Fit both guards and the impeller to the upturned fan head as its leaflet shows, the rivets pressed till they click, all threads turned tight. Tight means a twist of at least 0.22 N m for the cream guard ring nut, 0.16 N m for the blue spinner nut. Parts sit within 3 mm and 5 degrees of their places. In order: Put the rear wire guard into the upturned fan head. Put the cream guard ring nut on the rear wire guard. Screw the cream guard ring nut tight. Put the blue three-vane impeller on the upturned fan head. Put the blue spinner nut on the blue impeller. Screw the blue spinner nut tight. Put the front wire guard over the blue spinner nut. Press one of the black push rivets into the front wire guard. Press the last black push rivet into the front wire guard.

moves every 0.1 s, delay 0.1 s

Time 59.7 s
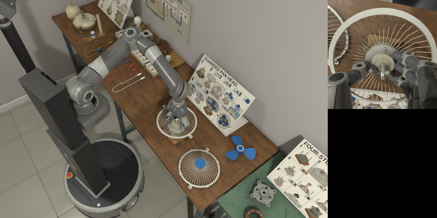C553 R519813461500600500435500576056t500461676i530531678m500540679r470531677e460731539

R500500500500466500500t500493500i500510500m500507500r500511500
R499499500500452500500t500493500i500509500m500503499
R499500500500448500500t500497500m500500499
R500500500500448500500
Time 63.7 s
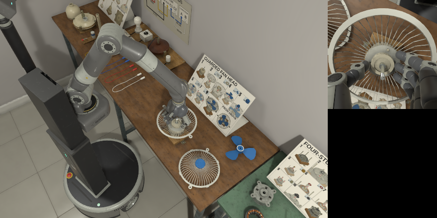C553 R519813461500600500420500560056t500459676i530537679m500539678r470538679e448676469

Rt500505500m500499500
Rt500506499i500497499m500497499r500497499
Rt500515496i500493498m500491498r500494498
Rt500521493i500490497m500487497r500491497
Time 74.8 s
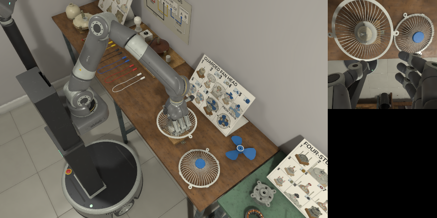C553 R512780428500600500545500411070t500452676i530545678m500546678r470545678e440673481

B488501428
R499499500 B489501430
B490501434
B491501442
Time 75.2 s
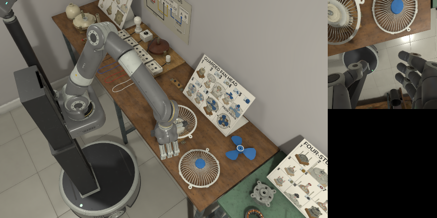C553 R498780398500600500524500403070t500452676i530545678m500546678r470545678e439673466

B492500453
B494500464
R501500501 B496500476
B499500489
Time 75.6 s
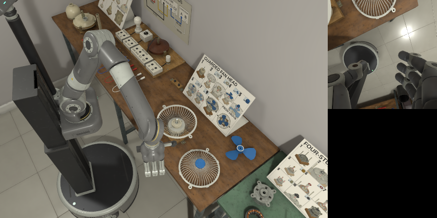C553 R487780381500600500511500401070t500452676i530545678m500546678r470545678e437673458

R501500502 B503500492
B508500483
R500500499 B514500469
B519499456
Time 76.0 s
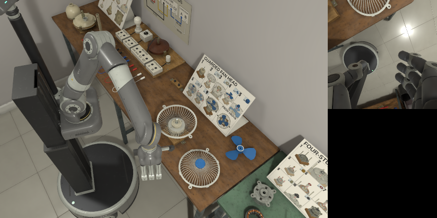C553 R486779377500600500507500400070t500452676i530545678m500545678r470545678e441673455

B524499444
B528499437
B530498430
R500500499 B531498426
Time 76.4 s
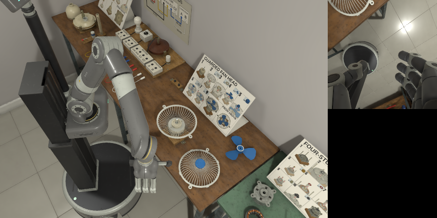C553 R481780361500600500489500401070t500452676i530545678m500545678r470545678e452673445

B531498428
B530498431
B528498436
B525499445
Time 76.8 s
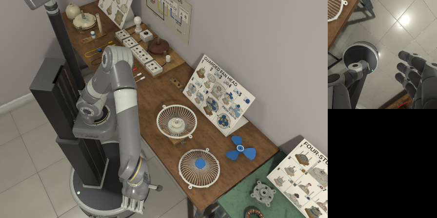C553 R471780341500600500467500406070t500452676i530545678m500545678r470545678e461673430

B520499455
R500500501 B514499466
R500500501 B509500480
hold
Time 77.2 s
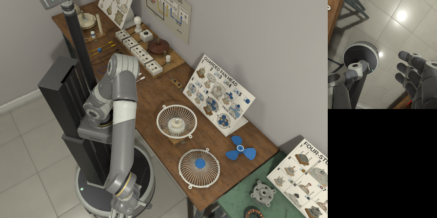C553 R464780331500600500456500410070t500452676i530545678m500545678r470545678e465673423

R501500501
hold
hold
hold
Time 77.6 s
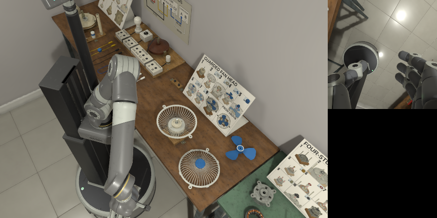C553 R464780331500600500455500411070t500452676i530545678m500545678r470545678e465673423

Rt500499501i500502501m500501501r500502501
Rt500491503i500516502m500509502r500516502
Rt500476504i500537500m500524503r500537500
Rt500467502i500558490m500534501r500558490
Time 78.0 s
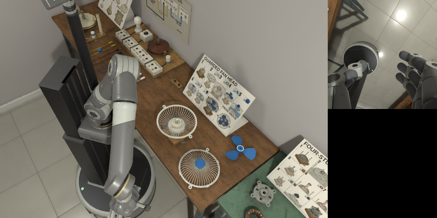C553 R465780331500600500455500411081t500447678i530555680m500551680r470555680e465673423

Rt500466498i500555483m500532498r500554483
Rt500478497i500534485m500522497
Ri500518488r500518488
Rt500493498i500512491r500510493
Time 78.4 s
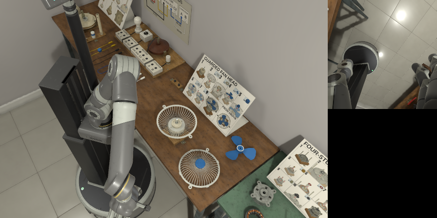C553 R465780331500600500455500411152t500412678i530615665m500589679r470614665e465673423

Rt500496499r500507495
R502500502t500504499m500494500r500505496
R509501506t500512500m500488500
R518502512500499500500m500489499
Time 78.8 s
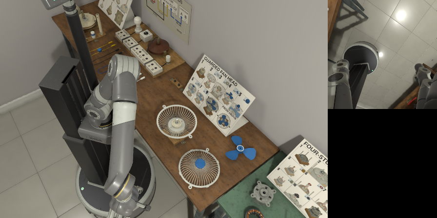C553 R465780332500600500455500411152t500411677i530625657m500586679r470623658e465673424

R530503521t500509498m500490499
R539504527500499500500t500507499m500489500
R542504530500498500500t500507499m500488500
R543504530500497500500t500507500m500488500
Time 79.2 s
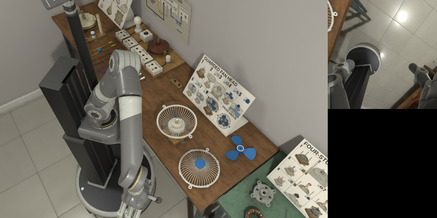C553 R479781342500600500457500410125t500423676i530625657m500571678r470624657e466672432

R543504530500497500500t500507500m500488500
R543505530501497500500t500507500m500488500
R543505530501497500500t500508500m500488500
R543504530500497499500t500509500m500488500
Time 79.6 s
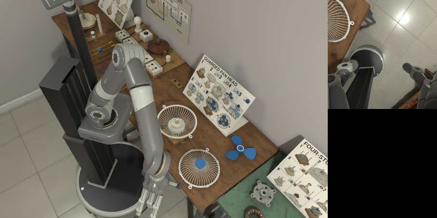C553 R499783355499600500461500408102t500431676i530625657m500556678r470624657e470672440

R543504531500497499500t500509500m500488500e511505517
R542504530500497500500t500510500m500488500
R543505529500497500500t500510500m500488500
R543505529501496499500t500510500m500495500
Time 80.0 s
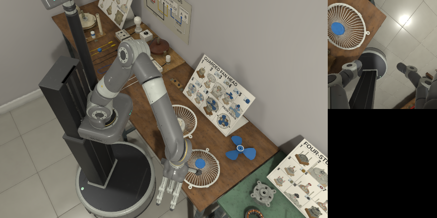C553 R518785368499600500465499406077t500441676i530625657m500542678r470624657e475675447

R542504530501496499500t500509500m500496500
R542504530500496500500t500511500
R543505531500496500500t500512500m500498500
R543505530500497499500t500512500
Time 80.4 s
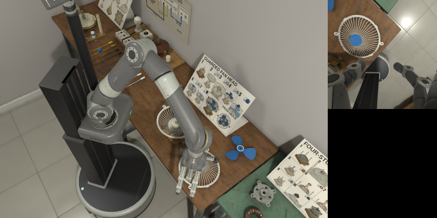C553 R537787381499600500471500404061t500452676i530625657m500537678r470624657e482679452

R543504530500496499500t500504499i500499501m500492498r500499501
R542504529500496499500t500501500i500499500m500499500r500501500
R543505529500496499500t500503500
R543505530501497499500t500503500i500501499
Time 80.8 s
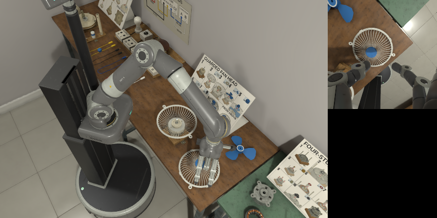C553 R556789394500600500476499403050t500459676i530623658m500533678r470625656e489686457

R542505529501497499500
R542507529500496500500m500501500e520523509
R542508529500496500500e521525509
R542510530500497499500
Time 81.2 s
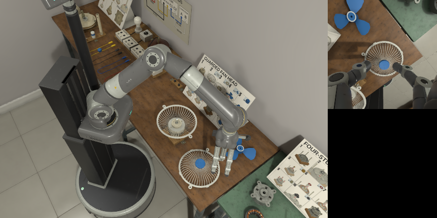C553 R575792408499600500481500402050t500462676i530625656m500535678r470624658e499696460

R542512529500498499500
R541514528501497499500
R540518528501497499500
R538522526500498499500
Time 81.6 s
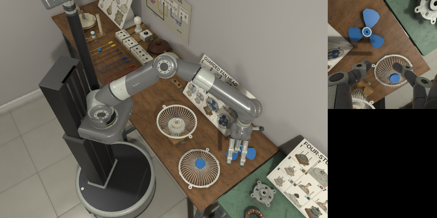C553 R594798421499600500486500401050t500462676i530625657m500535678r470624658e508710461

R535527524500498498500
R529531519
R520533512501499499500
R511531506
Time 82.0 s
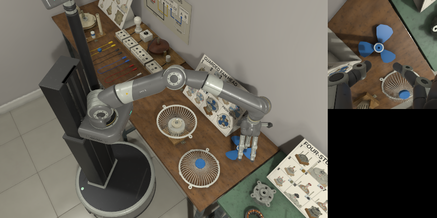C553 R608810431499600500488500401050t500462676i530625657m500535678r470624658e516727458

R505523501
R501514500
R500506500
R500501500500499499500
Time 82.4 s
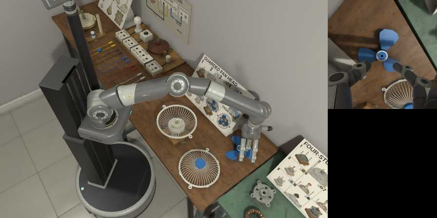C553 R610819432499600500489500401050t500462676i530625657m500535678r470624658e517731458

hold
hold
hold
hold
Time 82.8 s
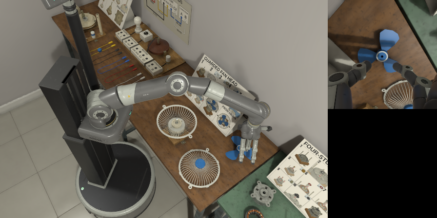C553 R610819432500600500489500401050t500462676i530625657m500535678r470624658e517731458

R500500499
hold
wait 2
R499509500500501500500
R498519501
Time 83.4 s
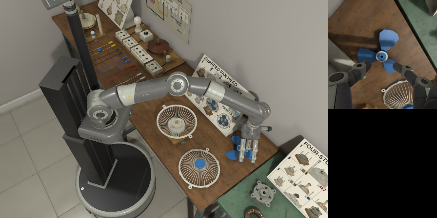C553 R610821431500600500489500401050t500462676i530625657m500535678r470624658e517731458

R498528502500502500500
R499531501
R499526500500502500500
R500516500
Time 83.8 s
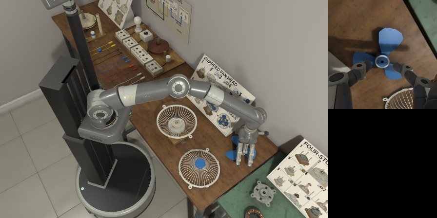C553 R609833432500600500486500401050t500462676i530625657m500535678r470624658e518737458

R500510500
R500507500
R500504500
hold
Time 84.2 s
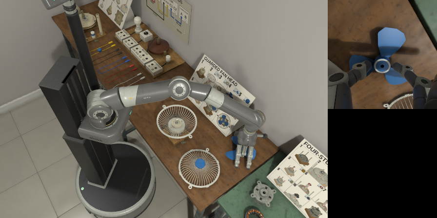C553 R610836432500600500486500401050t500462676i530625657m500535678r470624658e519739458

hold
R500500500t500504500m500496500
Rt500511500m500489500
Rt500507499i500498502m500490498r500499500
Rt500502500i500499500m500498500r500501499
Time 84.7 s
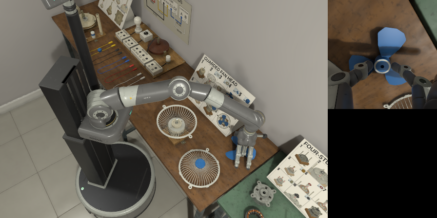C553 R609837432500600500486500401038t500468676i530625657m500529678r470623658e519739458

Rt500507498i500498502m500488497r500500499
Rt500518495i500494505m500474491r500499501
Rt500526490i500492506m500462483r500495504
Rt500526490i500492506r500493505
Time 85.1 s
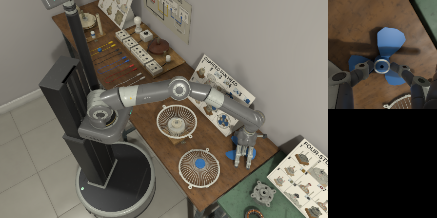C553 R609837432500600500486500401035t500469676i530619662m500528678r470619662e519739458

R500499500t500526490i500492506m500462483r500492506
R500495500i500492505r500492505
R500488500500499500500i500492505r500492505
R499478500500498500500i500492505r500492505
